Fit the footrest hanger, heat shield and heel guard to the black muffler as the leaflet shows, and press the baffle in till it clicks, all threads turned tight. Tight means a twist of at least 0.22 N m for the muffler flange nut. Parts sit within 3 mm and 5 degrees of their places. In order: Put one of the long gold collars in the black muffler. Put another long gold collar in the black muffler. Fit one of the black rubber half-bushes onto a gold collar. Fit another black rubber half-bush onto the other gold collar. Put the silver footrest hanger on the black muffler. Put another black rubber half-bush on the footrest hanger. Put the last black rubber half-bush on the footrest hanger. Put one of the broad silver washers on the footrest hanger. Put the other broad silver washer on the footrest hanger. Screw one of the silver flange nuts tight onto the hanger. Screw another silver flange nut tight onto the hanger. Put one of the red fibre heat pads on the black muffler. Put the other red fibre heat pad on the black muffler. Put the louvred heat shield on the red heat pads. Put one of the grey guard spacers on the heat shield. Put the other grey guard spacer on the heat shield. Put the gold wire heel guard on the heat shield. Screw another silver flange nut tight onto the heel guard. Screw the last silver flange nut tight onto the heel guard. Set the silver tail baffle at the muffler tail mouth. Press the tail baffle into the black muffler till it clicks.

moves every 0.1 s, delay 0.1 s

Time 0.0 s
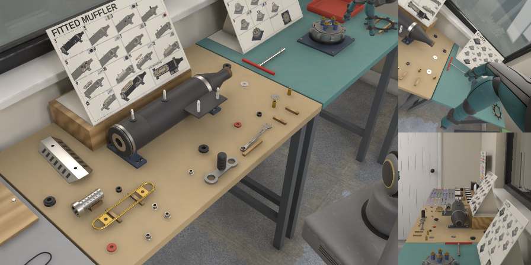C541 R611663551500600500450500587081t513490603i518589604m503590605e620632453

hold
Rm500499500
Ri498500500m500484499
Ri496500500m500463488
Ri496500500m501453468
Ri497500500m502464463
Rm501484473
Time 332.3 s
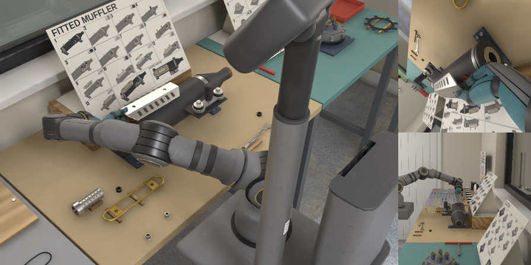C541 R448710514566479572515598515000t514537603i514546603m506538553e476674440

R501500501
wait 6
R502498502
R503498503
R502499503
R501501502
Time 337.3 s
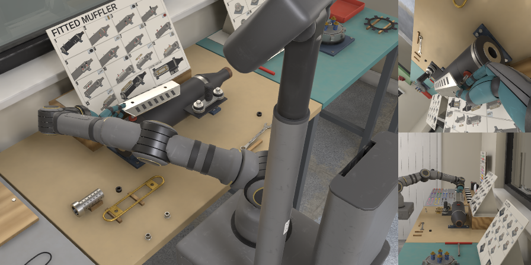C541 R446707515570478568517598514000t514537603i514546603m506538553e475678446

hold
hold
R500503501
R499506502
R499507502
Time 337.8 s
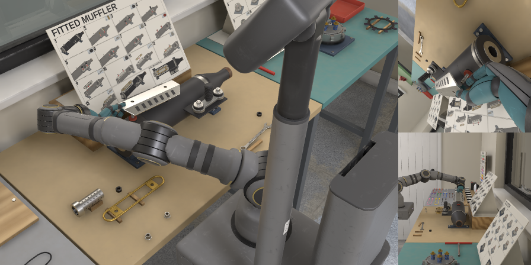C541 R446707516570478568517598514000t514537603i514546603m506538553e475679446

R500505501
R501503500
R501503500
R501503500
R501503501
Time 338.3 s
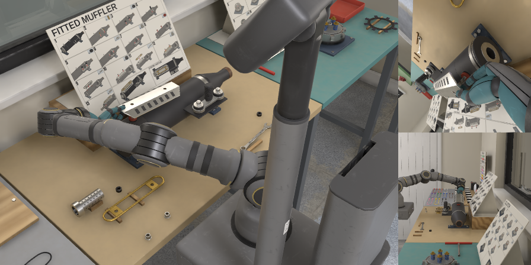C541 R446709516570478568517598514000t514537603i514546603m506538553e475681447

R500503500
R500503500
hold
hold
hold
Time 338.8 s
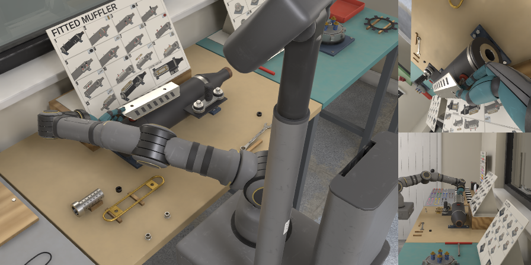C541 R446711516570478568517597514000t514537603i514546603m506538553e475682447

R501498501
R502498501
R501499501t505534476i506474484
R500501501
hold
R500501501
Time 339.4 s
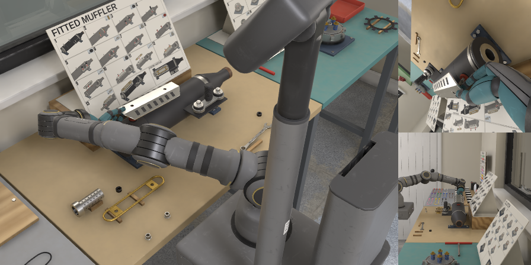C541 R446711516570478568517597514000t514537603i514546603m506538553e475682447

R501501500
hold
R502500499
R503500499
hold
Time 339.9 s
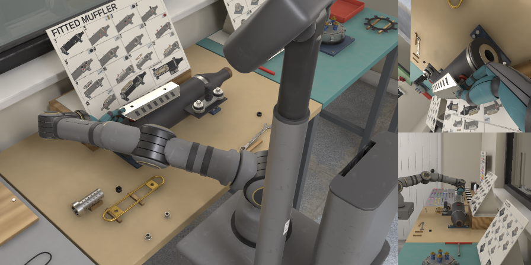C541 R446711516570478568517597514000t514537603i514546603m506538553e475682447

R501500500
R500501501
R499502501
hold
R500500501
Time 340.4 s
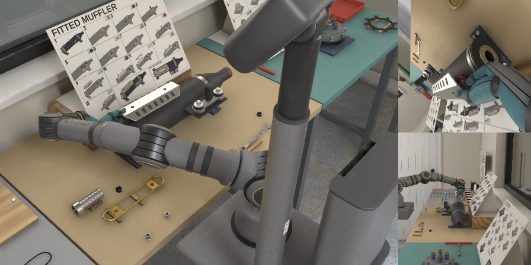C541 R446712515570478568517597514000t513537603i514546603m506538553e475682447

hold
hold
R501494501
R502488501
R502483501
R503483500500499501500
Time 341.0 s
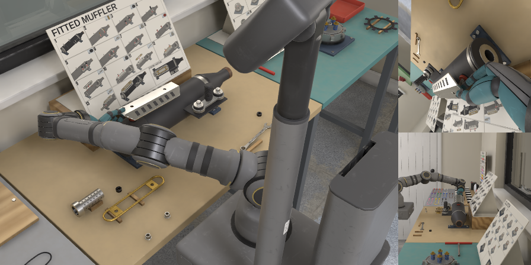C541 R446710515570478568517597514000t513537603i514546603m506538553e475681447

R502488500
hold
hold
hold
R501503501
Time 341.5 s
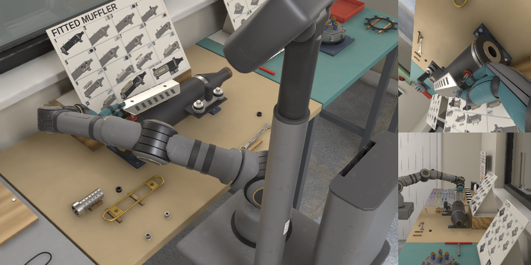C541 R446706515569479569516598514000t513537603i514546603m506538553e476678446

R500507501
R500507501
R500505501
R501503501
R501503501
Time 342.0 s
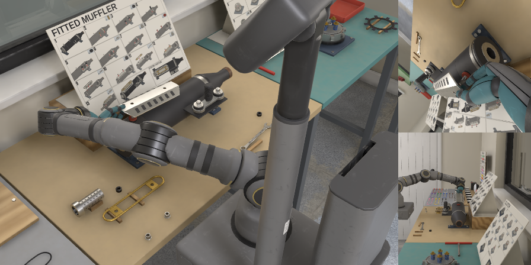C541 R446708515569479569516598514000t513537603i514546603m506538553e475679446

R501503500
R500503500
R500503500
R500503500
hold
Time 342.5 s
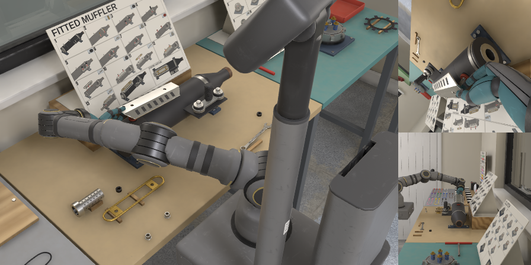C541 R446710515569479569516598514000t513537603i514546603m506538553e475680446

hold
hold
R502498501
hold
R502499502
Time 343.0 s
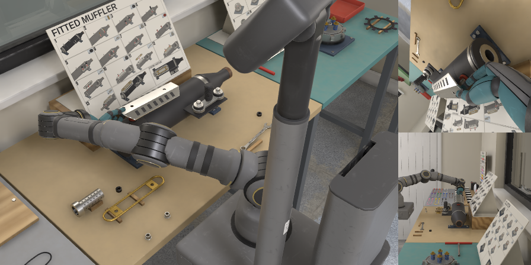C541 R446710515569478569516598514000t513537603i514546603m506538553e475680446

R501501502
hold
R500501501
R501501500
hold
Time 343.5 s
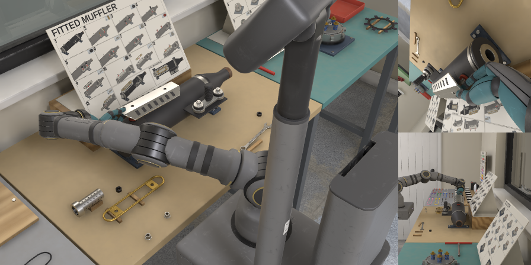C541 R446711516569478569516598514000t513537603i514546603m506538553e475680446

R502500499
R502500499
hold
hold
R500501501
hold
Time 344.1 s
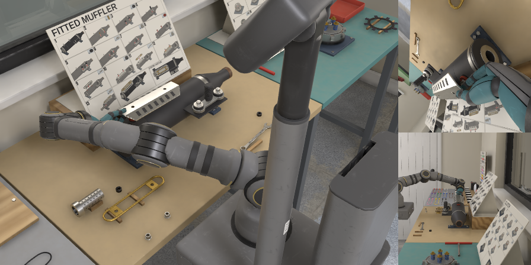C541 R447711515569478569516598514000t513537603i514546603m506538553e475680445

R500501501
hold
hold
R501499500
R501498500
R501499500
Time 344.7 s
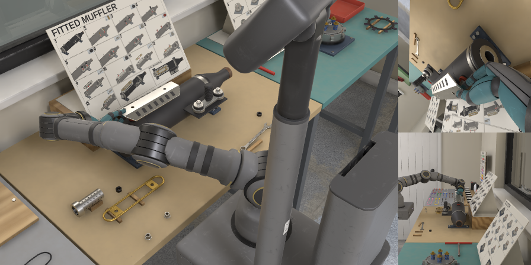C541 R446712515569478569516598514000t513537603i514546603m506538553e475680446

R500500501
R500502501
hold
hold
R502500500
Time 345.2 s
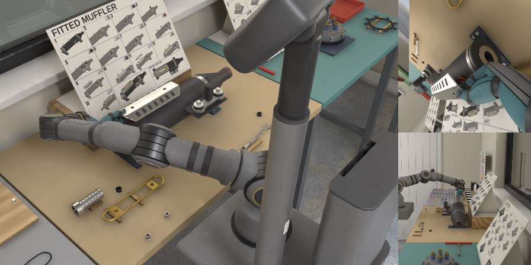C541 R446712515569478569516598514000t513537603i514546603m506538553e475681446

R502500499
R502500499
hold
R501501500t507534476i506474485
R500501501
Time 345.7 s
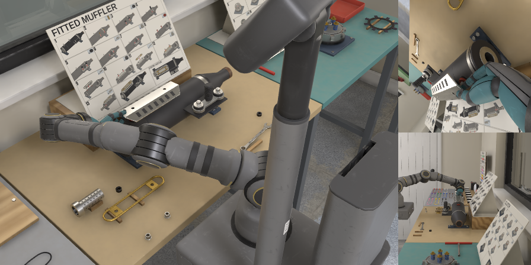C541 R447713515569478569516598514000t513537603i514546603m506538553e475680445

R500501501
R500501501
hold
hold
hold
R501495501
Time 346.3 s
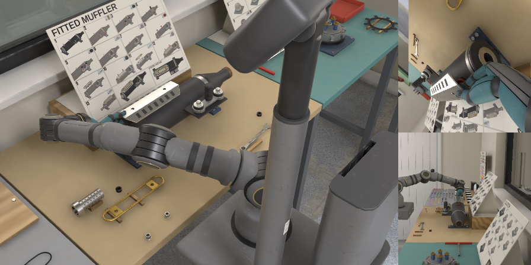C541 R446713515569478569516598514000t513538603i514547603m506538553e475681445

R501491501
R501487501
R501485502501500501500
R501485502
R501486502
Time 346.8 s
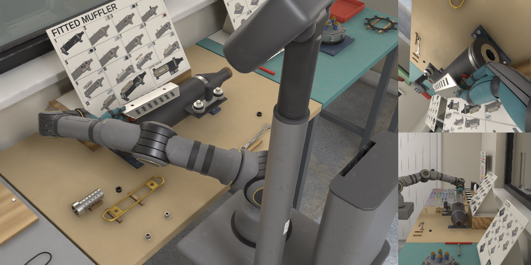C541 R446709515570479569516598515000t514538603i514547603m506538553e475679445

hold
R500495501
hold
R501499501
hold
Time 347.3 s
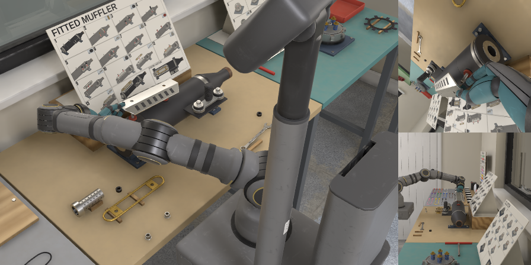C541 R446706515570479569515598515000t514538603i514547603m506538553e476677446

hold
R502503500
R503506499
R503507499
R502505499
R501504500
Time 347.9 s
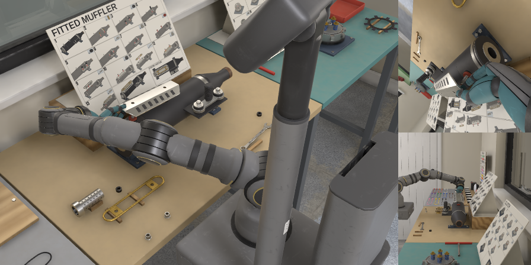C541 R447708515570479569515598515000t514538603i514547603m506538553e476677445

R500503500
R500503501
R501503501
R501503500
R501502500
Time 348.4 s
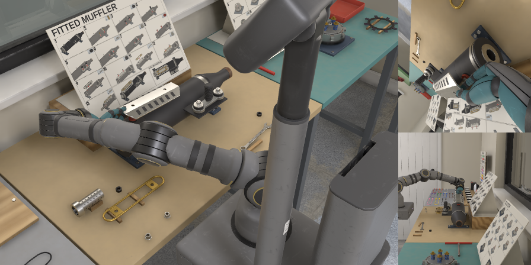C541 R447710515570479569515598515000t514538603i514547603m506538553e475678445

R500501500
hold
hold
hold
R502499501
R502498502
